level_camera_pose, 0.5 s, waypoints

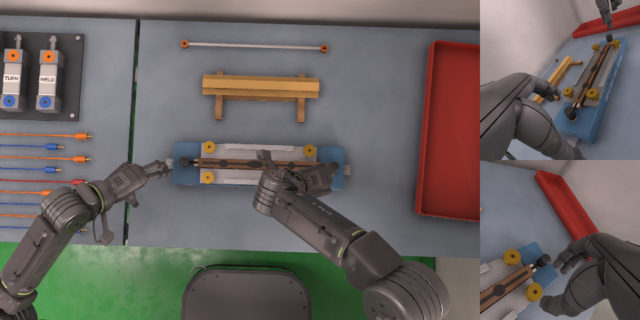R 146 1103 84, 0 100 0, 95 0 32, 38, tips 13 14 105, 20 64 106, 5 65 105, -9 34 55, -18 32 50. L -194 1094 61, 31 95 -5, -67 18 -72, 81, tips 13 11 103, 20 -89 104, 5 -90 105, -9 -33 56, -18 -32 50. Base. Camera 1240, 0 99 11, 100 0 0
R537776271500600500595500532038t500500500i500500500m500500500r500500500l500500500 L451774265531595495433518428081t500500500i500500500m500500500r500500500l500500500 B500500500

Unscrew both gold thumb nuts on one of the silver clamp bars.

R536776271500600500595500532038t500499500 L467773267511599497413508451081
